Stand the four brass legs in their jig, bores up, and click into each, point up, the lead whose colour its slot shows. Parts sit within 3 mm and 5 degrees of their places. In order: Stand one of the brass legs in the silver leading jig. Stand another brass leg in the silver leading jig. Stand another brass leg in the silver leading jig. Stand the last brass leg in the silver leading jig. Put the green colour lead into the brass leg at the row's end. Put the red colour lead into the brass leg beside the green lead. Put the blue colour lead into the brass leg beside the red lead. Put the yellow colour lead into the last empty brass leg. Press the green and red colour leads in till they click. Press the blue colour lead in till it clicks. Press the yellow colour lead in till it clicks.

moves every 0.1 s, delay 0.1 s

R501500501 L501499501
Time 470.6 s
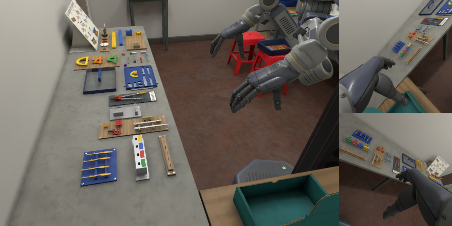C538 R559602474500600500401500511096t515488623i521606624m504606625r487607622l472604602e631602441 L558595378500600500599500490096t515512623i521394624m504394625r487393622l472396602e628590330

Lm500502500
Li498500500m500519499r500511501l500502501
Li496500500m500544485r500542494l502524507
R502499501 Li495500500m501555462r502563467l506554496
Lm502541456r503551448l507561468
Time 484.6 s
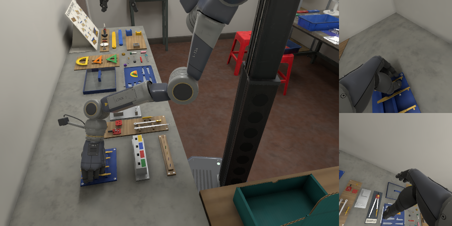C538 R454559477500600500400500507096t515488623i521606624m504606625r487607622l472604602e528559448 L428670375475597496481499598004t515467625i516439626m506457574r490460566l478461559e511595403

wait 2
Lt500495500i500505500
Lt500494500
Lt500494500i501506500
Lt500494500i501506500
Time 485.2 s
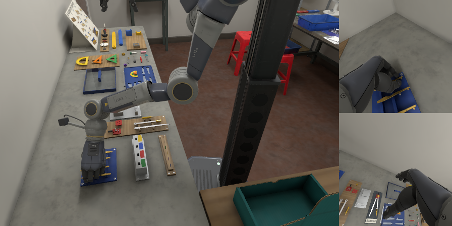C538 R454559477500600500400500507096t515488623i521606624m504606625r487607622l472604602e528559448 L428670375475597496481499598000t515464625i516442626m506457574r490460566l478461559e510595403

L501498501499500501500t500495500i501506500
L501496502498500508500t500497498i500504498m500500499r500500499l501500499
L500495503497500515500t500497498m500500498r500500498
L497493503496499518500m500500497l500500498
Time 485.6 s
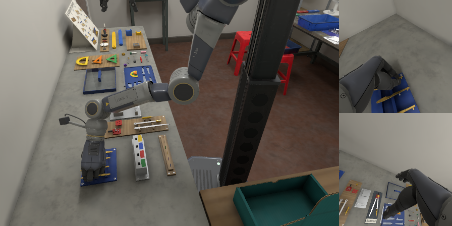C538 R454559477500600500400500507096t515488623i521606624m504606625r487607622l472604602e528558448 L428669375470595494481500598000t515461625i516445626m506457574r490460566l479461559e513596403

L493491502496500519500i500502499r500499498
L492491502496500519500m500500498
L494492502497500518500
L498492502498500512500
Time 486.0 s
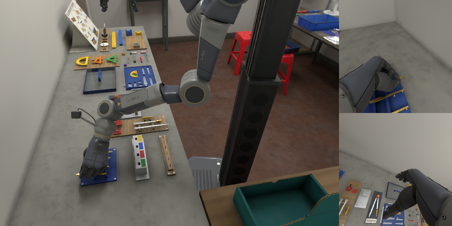C538 R454559477500600500400500507096t515488623i521606624m504606625r487607622l472604602e528558448 L424666376446583489480500598000t515461624i516445625m506457571r490459563l478461557e520598404

L505493502499500506500
L510492502499500503500
L512490502500500500500
L513485502501500494500
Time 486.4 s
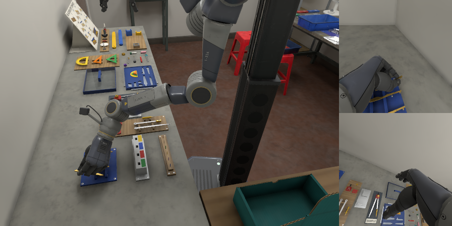C538 R454559477500600500400500507096t515488623i521606624m504606625r487607622l472604602e528558448 L425662376436576487480500598000t515461624i516445626m506457571r490459563l478461557e526599405

L513481503502500489500
L515481504502500486500
L517483504502500485500
L519486504503500484500
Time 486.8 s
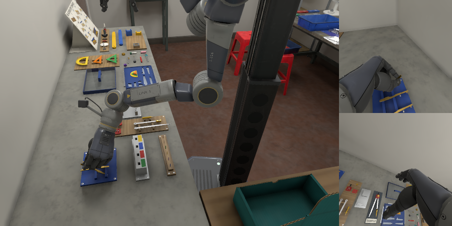C538 R454559477500600500400500507096t515488623i521606624m504606625r487607622l472604602e528558448 L431655377447584489480500598000t515461624i516445625m506457571r490459563l478461557e530599406

L521489505503500484500
L521492505503500484500
L521496505503500484500
L519499505503500484500
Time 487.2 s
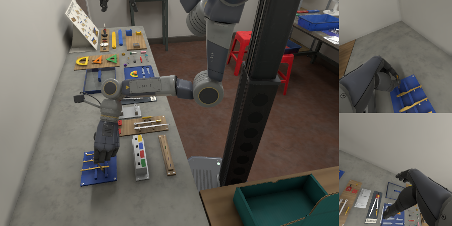C538 R454559477500600500400500507096t515488623i521606624m504606625r487607622l472604602e528558448 L440651379469595493480500598000t515461624i516445625m506457571r490459563l478461557e530599406

L517501504503500484500
L513502503503500484500
L509500502503500486500
L506493502502500492500
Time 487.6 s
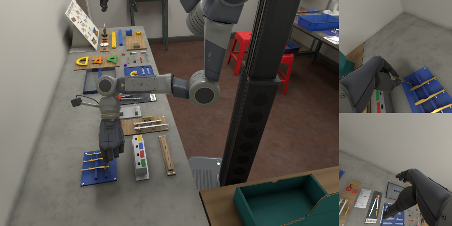C538 R454559477500600500400500507096t515488623i521606624m504606625r487607622l472604602e528558448 L448652381492600498480500598000t515461624i516445625m506457571r490459563l478461557e526599405

L504486501500500499500
L503482501499500503500
L503483501499500504500
L502489501
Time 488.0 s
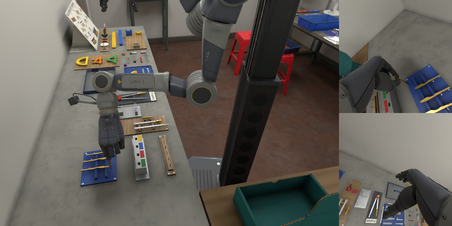C538 R454559477500600500400500507096t515488623i521606624m504606625r487607622l472604602e528559448 L450647381497600500481500598000t515461624i516445625m506457571r490459563l478461557e525599405

hold
hold
hold
hold
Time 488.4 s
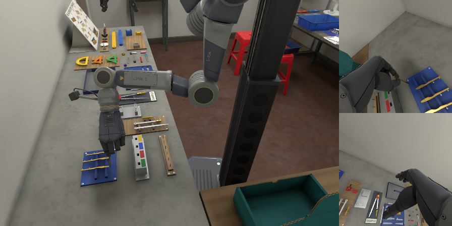C538 R454559477500600500400500507096t515488623i521606624m504606625r487607622l472604602e528558448 L450645381495600499481500598000t515461624i516445625m506457571r490459563l478461557e526599405

hold
hold
hold
hold
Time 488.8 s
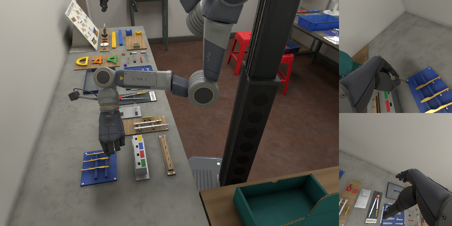C538 R454559477500600500400500507096t515488623i521606624m504606625r487607622l472604602e528558448 L450645381495600499481500598000t515461624i516445625m506457571r490459563l478461557e526599405

L500499504500506499500
L500498508499514498500
L499496512499525497500
L498495517499535495500
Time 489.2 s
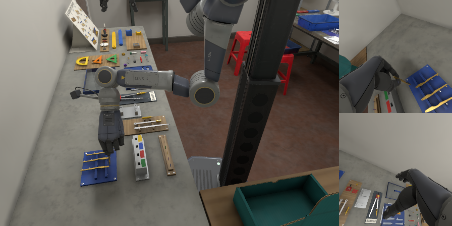C538 R454559477500600500400500507096t515488623i521606624m504606625r487607622l472604602e528558448 L450644383497600499490501600000t515461624i516445625m506457571r490459563l478461557e528599405

L498495519499540494500
L498495520499542494500
L497495520499543494500
L497495520499544494500
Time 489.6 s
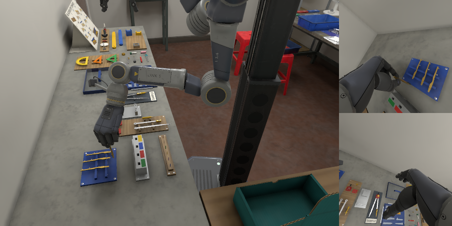C538 R454559477500600500400500507096t515488623i521606624m504606625r487607622l472604602e528558448 L449643390505600498546500589000t515461624i516445625m506457571r490459563l478461557e537600407

L498495520499544494500
L499495520499543495500
L504495518500543497500
L509497517501543499500
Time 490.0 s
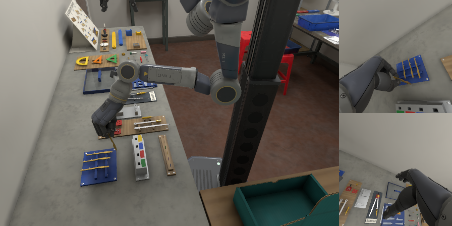C538 R454559477500600500400500507096t515488623i521606624m504606625r487607622l472604602e528558448 L447641399510599491590495542000t515461624i516445625m506457571r490459563l478461557e544599408

L515499516502543502500
L519500514502542505500
L520499513503542506500
L520500514504543506500
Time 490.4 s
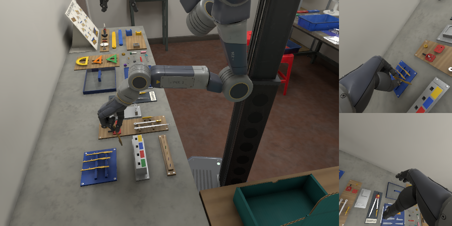C538 R454559477500600500400500507096t515488623i521606624m504606625r487607622l472604602e528558448 L452640405501599489598497480000t515461624i516445625m506457571r490459563l478461557e553598412

L520500514505544506500
L521501514504544506500t501498499r500500499l501499499
L520500513504543506500
L518500513504540505500
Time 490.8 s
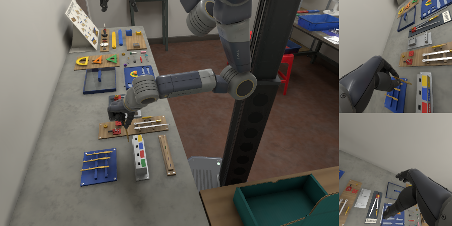C538 R454559477500600500400500507096t515488623i521606624m504606625r487607622l472604602e528558448 L460640411488599498566507425000t515461624i516445625m506457571r490459563l478461557e554597413

L514500510503531503500
L510500507502521502500
L506500504501511501500
hold
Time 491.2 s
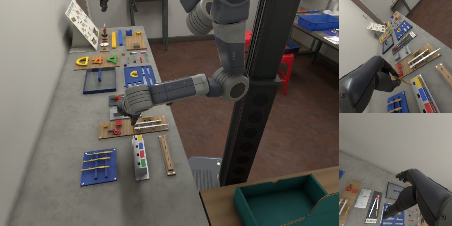C538 R454559477500600500400500507096t515488623i521606624m504606625r487607622l472604602e528558448 L466640416483598510525514404000t515461624i516445625m506457571r490459562l479460556e548599412

hold
hold
L501501501501499499500
L501503501502498498500
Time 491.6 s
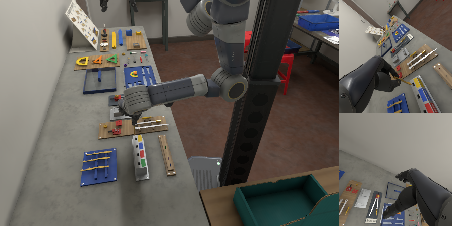C538 R454559477500600500400500507096t515488623i521606624m504606625r487607622l472604602e528558448 L466641416483598511522514403000t515461624i516445625m506457571r490459562l479460556e547599412

L501503501502498498500
L501503501
L502504501
L502505501
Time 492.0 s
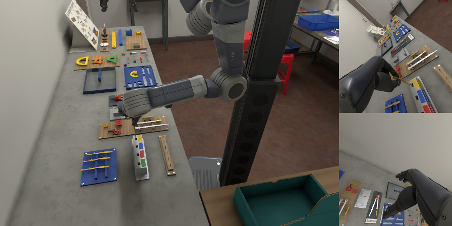C538 R454559477500600500400500507096t515488623i521606624m504606625r487607622l472604602e528558448 L466642416485598513524516404000t515461624i516445625m506457571r490459562l479460556e547599412

hold
hold
hold
L500503501
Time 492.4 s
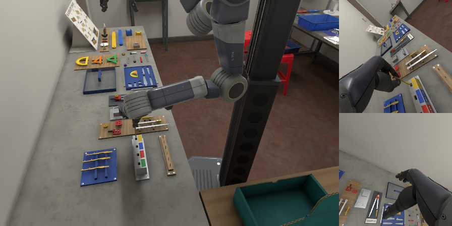C538 R454559477500600500400500507096t515488623i521606624m504606625r487607622l472604602e528558448 L467644416485598513524516404000t515461624i516445625m506457571r490459562l479460556e547599412

L501507501
L501512501
L501516501
L501514500499501500500
